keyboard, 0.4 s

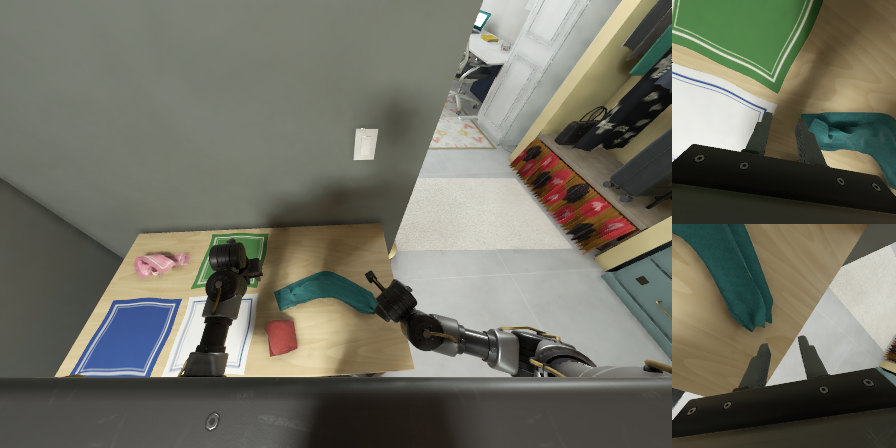R 169 727 256, 13 93 36, 58 -36 73, 39. L -292 729 325, -3 99 14, 97 0 23, 33. Base. Head 0 52. Camera 1631, 0 79 61, 100 0 0

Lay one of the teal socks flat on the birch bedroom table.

R> a5 f13 w3 k2 e15 j5 z5
